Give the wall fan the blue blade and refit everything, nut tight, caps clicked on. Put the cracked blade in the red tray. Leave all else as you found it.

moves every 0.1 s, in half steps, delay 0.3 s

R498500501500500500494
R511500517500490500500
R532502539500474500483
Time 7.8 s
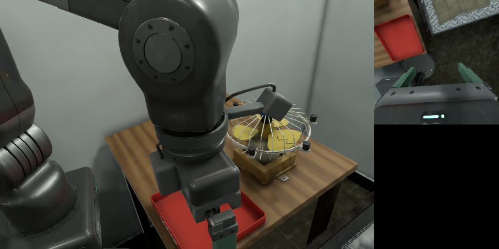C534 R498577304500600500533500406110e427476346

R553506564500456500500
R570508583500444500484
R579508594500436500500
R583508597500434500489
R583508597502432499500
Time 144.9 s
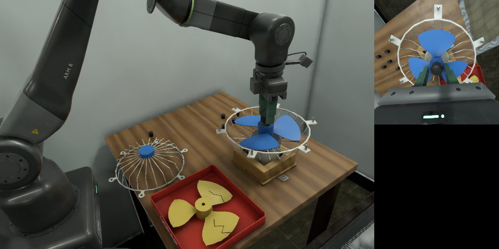C534 R545605403500600500535500406040e466501386

R497500499500382500500
R497498499500382500500
R497498499500382500500
R499498498499382498500
R499498498499382498500
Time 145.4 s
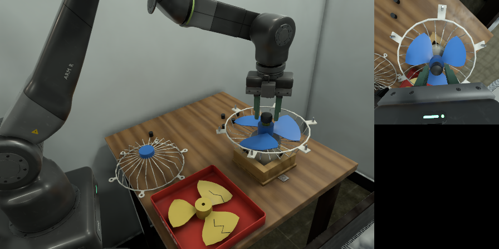C534 R545605403500600500600500501040e466501386

R498498501500384500500
R498498501500392500500
R499498498500408500460
R499498498500444500500
hold
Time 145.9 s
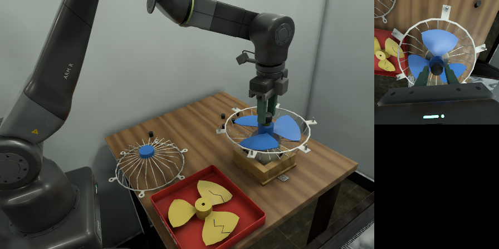C534 R545605403500600500554500584040e466501386

hold
R497498499
hold
hold
hold
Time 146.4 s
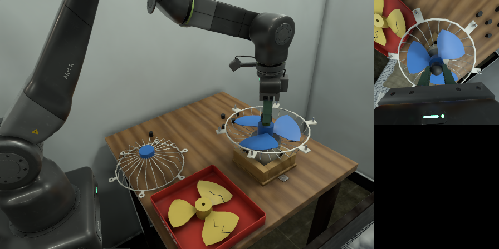C534 R545605403500600500523500597030e466501386

R497498499500542500500
R497498499500586500500
R497498499502608499500
R497500499502614499500
R497500499500618500500
R497500499500618500500
R497500499500618500500
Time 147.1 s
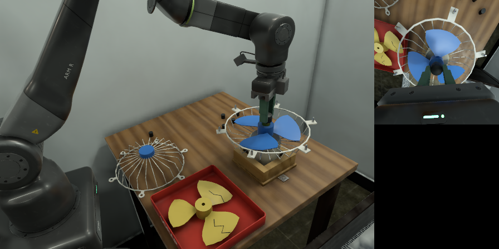C534 R545605403500600500583500556030e466501386

R497500499500618500500
R497500499500618500500
R497500499500618500500
R497500499500618500500
R497500499500618500500
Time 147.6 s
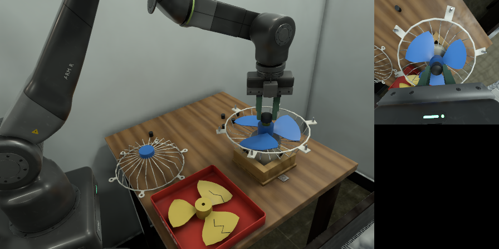C534 R545605403500600500592500460030e466501386

R497500499500618500500
R497500499500618500500
R497500499500618500500
R497500499500618500500
R497500499500618500500
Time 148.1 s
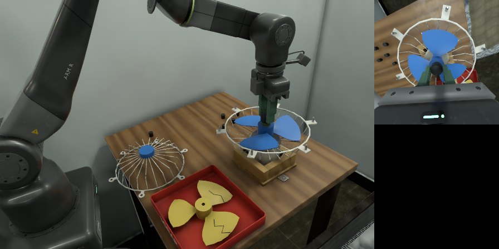C534 R545605403500600500505500400030e466501386

R497500499500618500500
R497500499500618500500
R497500499500618500500
R497500499500618500500
R497500499500616500500
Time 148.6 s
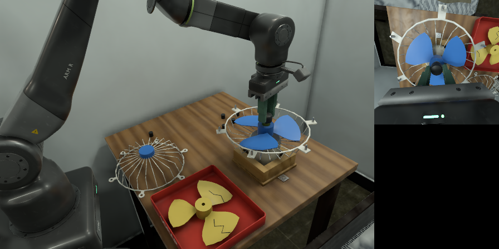C534 R545605403500600500408501462030e466501386

R497500499500608500500
R497500499500594500500
R497500499501556502500
R497500499501520502500
hold
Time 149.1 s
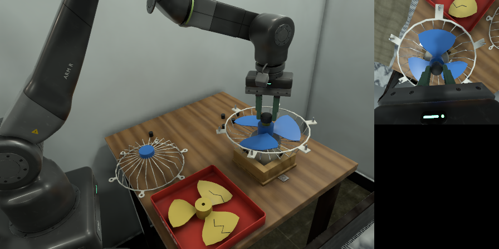C534 R545605403501600500415500552030e466501386

hold
R497500499500500500510
hold
hold
hold
R499498498500492500500
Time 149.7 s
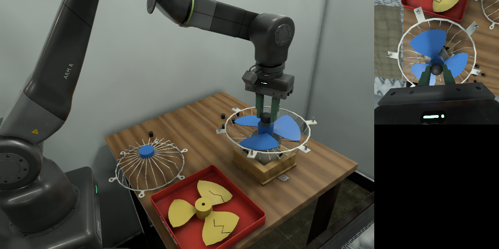C534 R545605403500600500425500566035e466501386

R499498498500456500500
R499498498500418500500
R499498498500396500500
R498498501500386500500
R498498501500382500500
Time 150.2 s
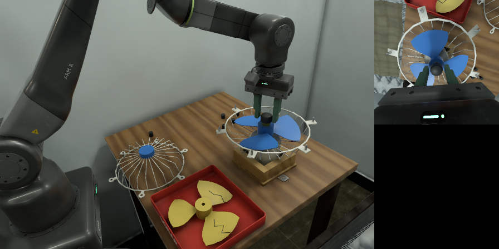C534 R545606403500600500412500547040e466501386

R497498499500382500500
R499498498500382500500
R499498498500382500500
R499500498500382500500
R497498499500382500500
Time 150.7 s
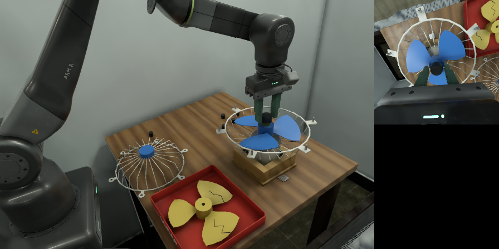C534 R545606403500600500417500445040e466501386

R497498499500382500500
R497498499500382500500
R499498498500382500500
R499498498500382500500
R500498500500382500500
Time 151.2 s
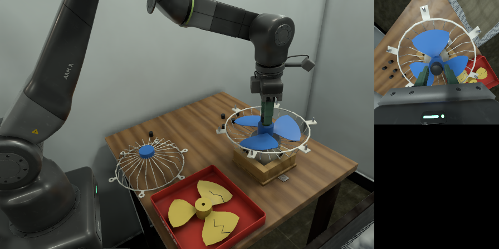C534 R545605403500600500524500403040e466501386

R498498501500382500500
R497500499500382500500
R497498499500382500500
R499498498500382500500
R499498498500382500500
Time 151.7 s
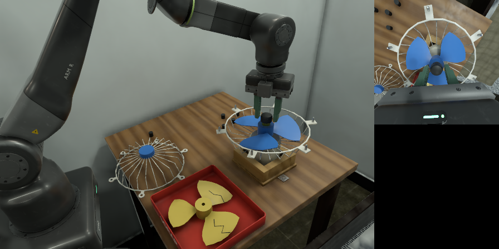C534 R545605403500600500598500479040e466501386

R497498499500382500500
R497498499502384499500
R497498499502392499500
R499498498500408500460
R500498500500444500500
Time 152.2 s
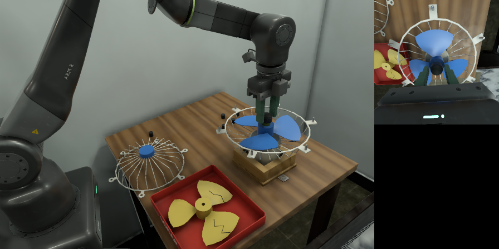C534 R545605403500600500562500578040e466501386

hold
hold
hold
hold
R497500499499542498500
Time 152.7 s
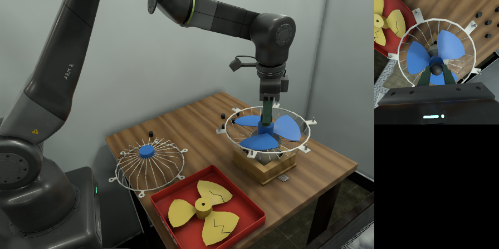C534 R545605403500600500523500597030e466501386

R497500499499586498500
R497500499500608500500
R497500499500614500500
R497500499500618500500
R497500499500618500500
R497500499500618500500
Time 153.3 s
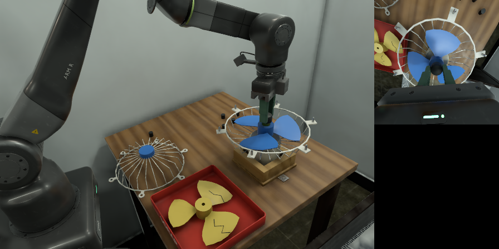C534 R545605403500600500583500556029e466501386

R497500499500618500500
R497500499500618500500
R497500499500618500500
R497500499500618500500
R497500499500618500500
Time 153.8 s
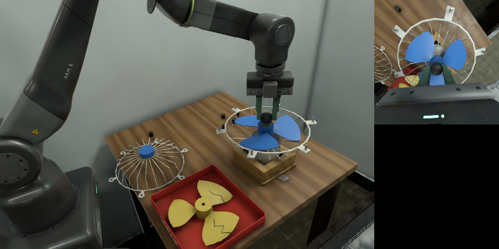C534 R545605403500600500592500460029e466501386

R497500499500618500500
R497500499500618500500
R497500499500618500500
R497500499500618500500
R497500499500618500500
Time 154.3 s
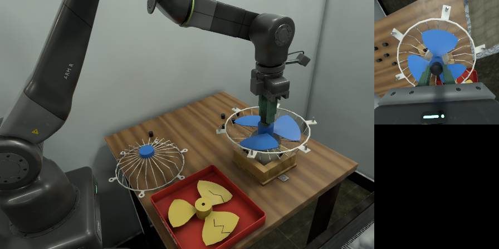C534 R545605403500600500494500400029e466501386

R497502499500618500500
R497502499500618500500
R497502499500618500500
R497502499500618500500
R497502499500618500500
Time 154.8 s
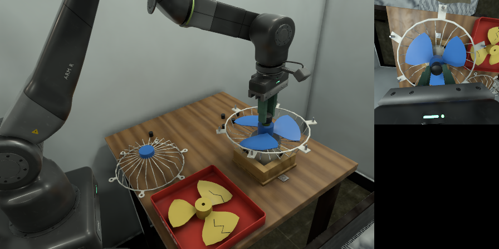C534 R545605403500600500413500451029e466501386

R497502499500610500500
R497502499500594500500
R497502499500556500500
hold
hold
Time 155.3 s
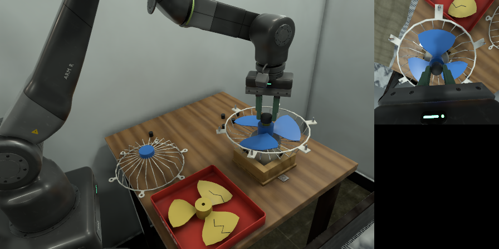C534 R545606403500600500415500553029e466501386

hold
R497502499500500500511
hold
hold
hold
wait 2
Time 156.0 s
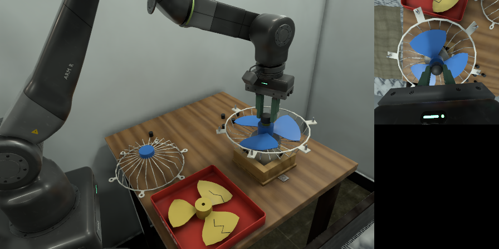C534 R545606403500600500425500566030e466501386

R499496498500476500500
R499496498500434500500
R499498498500404500500
R499498498500390500500
R498498501500384500500
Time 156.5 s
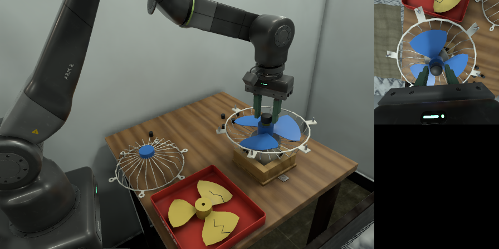C534 R545606403500600500417500555040e466501386

R498498501500382500500
R497498499500382500500
R499500498500382500500
R499500498500382500500
R499498498500382500500
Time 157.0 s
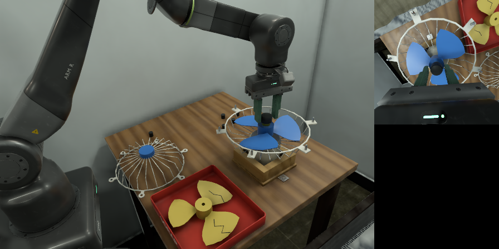C534 R545606403500600500411500454040e466501386

R497498499500382500500
R497498499500382500500
R497498499500382500500
R499498498500382500500
R500498500500382500500
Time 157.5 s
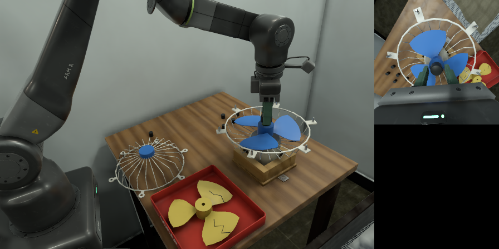C534 R545606403500600500513500401040e466501386

R500498500500382500500
R497498499500382500500
R497498499500382500500
R497498499500382500500
R499500498500382500500
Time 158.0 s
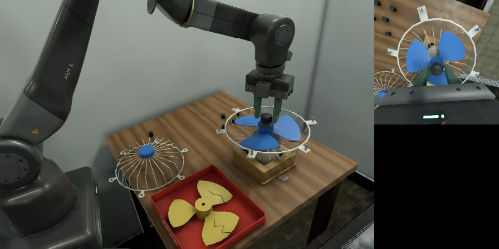C534 R545606403500600500595500468040e466501386

R499500498500382500500
R499498498500382500500
R497498499499388498500
R497498499500398500500
R497498499500424500460
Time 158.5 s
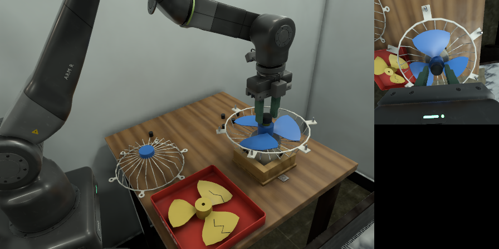C534 R545606403500600500578500563040e466501386

R500498500502464499500
hold
R499498498
hold
hold
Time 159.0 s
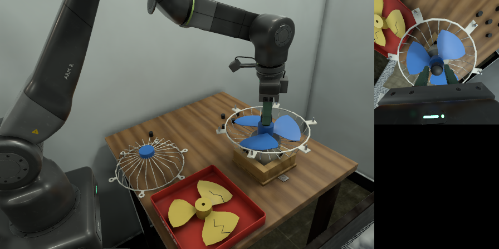C534 R545606403500600500522500597029e466501386

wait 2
R499498498500542500500
R499498498500586500500
R499498498500608500500
R499498498500616500500
R499498498500618500500
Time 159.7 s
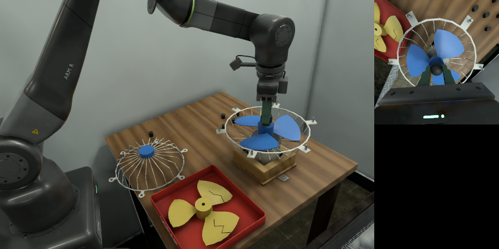C534 R545606403500600500552500586029e466501386

R499498498500618500500
R499498498500618500500
R499498498500618500500
R499500498500618500500
R497500499500618500500
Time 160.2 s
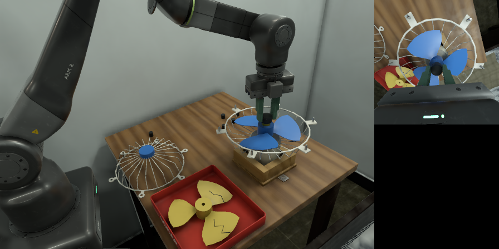C534 R545606403500600500600500492029e466501386

R497500499500618500500
R496500498500618500500
R496500498500618500500
R496500498500618500500
R497500499500618500500
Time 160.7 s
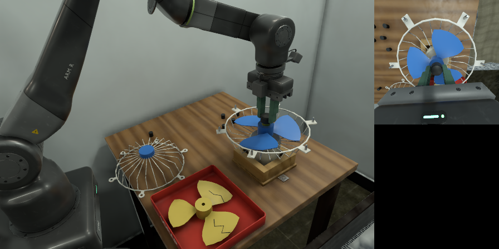C534 R545606403500600500527500404029e466501386

R497500499500618500500
R497500499500618500500
R497500499500618500500
R497500499500618500500
R497500499501618502500
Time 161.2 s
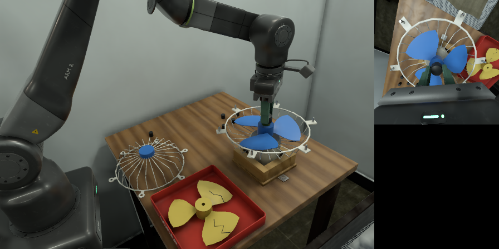C534 R545606403501600500425500434029e466501386

R497500499501618502500
R497500499500618500500
R497500499500612500500
R497500499500598500500
R497500499500560500500
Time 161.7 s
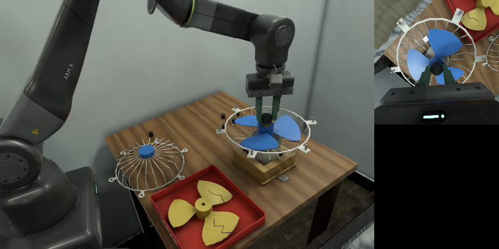C534 R545606403500600500403500525031e466501386

R497500499500524500500
hold
hold
R497500499500504500519
hold
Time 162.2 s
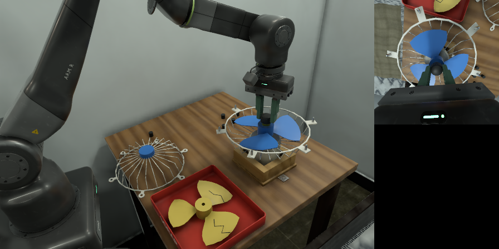C534 R545606403500600500424500565029e466501386

hold
hold
hold
hold
R499472498
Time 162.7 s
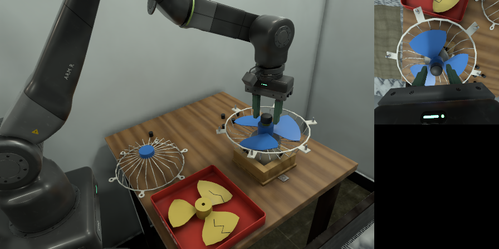C534 R545606403500600500425500566048e466501386

R493448500500496500500
R466450503500476500503
R435470506500452500505
R404492509500432500500
R385508509500420500508
R379518511500414500500
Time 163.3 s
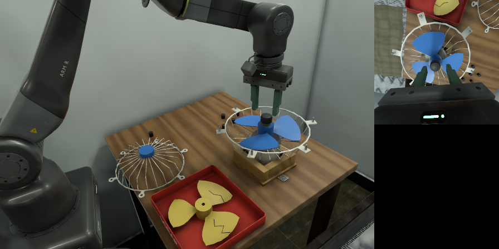C534 R538598404500600500414500551048e458495385

R379524511500412500503
R381528510501414502500
R381528510499414503504
R382530512500414500500
R381530510500414500503
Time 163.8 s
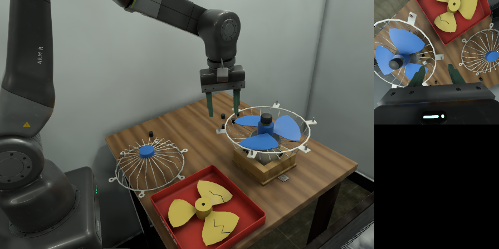C534 R509602407501600500402501482059e439484383

R382532509501416502500
R383534510501416502500
R385540509498416501500
R389546509498422501504
R413552508501438502500
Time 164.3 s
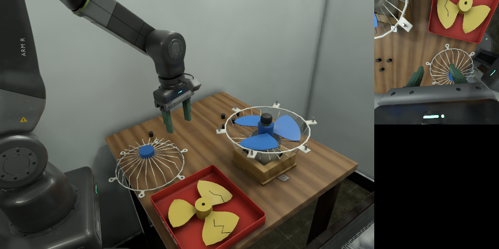C534 R474612411501600500453501412066e425479384

R441556504501456502500
R471548502501478502500
R491532501501494502500
R499514498
hold
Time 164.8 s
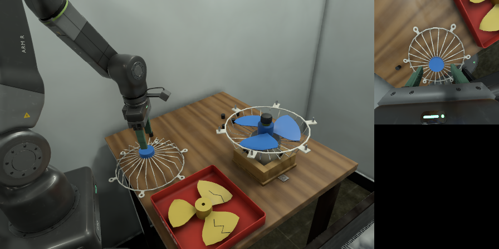C534 R453626413500600500502500400070e422482394

hold
hold
hold
hold
R502500499
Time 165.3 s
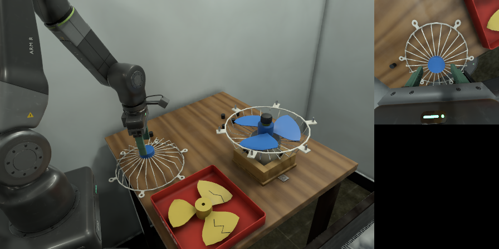C534 R453628413500600500502500400070e423483396

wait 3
R500516500
R502530499
R501530497
R499520498
hold
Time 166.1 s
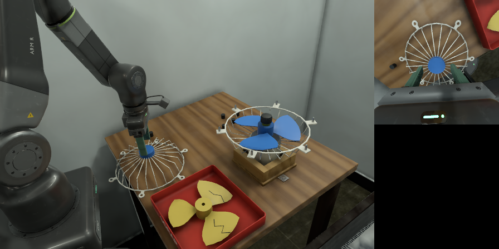C534 R453630413500600500502500400070e426485399

hold
R499500498500500500460
R499500498500500500460
R499500498500500500460
hold
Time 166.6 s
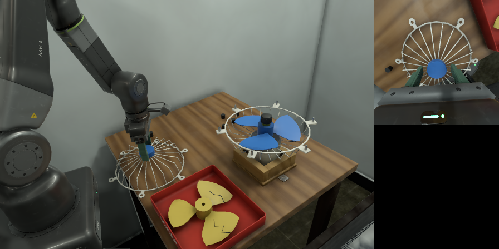C534 R454634413500600500502500400070e428487402

R501498497500500500460
R501498497500500500490
R499498498500500500490
R499498498500500500490
hold
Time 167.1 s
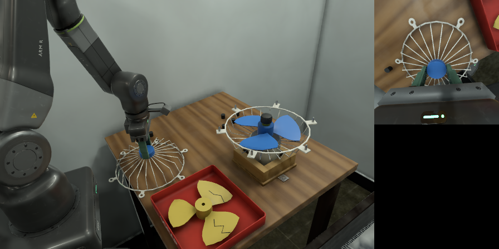C534 R454634412500600500502500400048e428487402

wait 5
R500470500
R502438499
R508408497
R519390497500502500500
R537386495500506500500
R553392494500508500500
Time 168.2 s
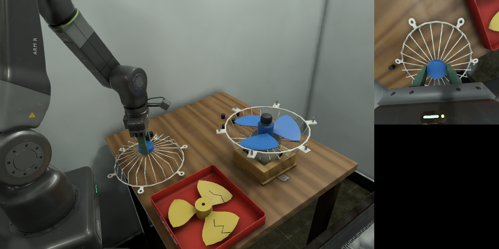C534 R454625412500600500502500400048e421480390

R571406493500510500500
R587418492499512498500
R601436490499514498500
R610450489500514500500
R616466488500516500500
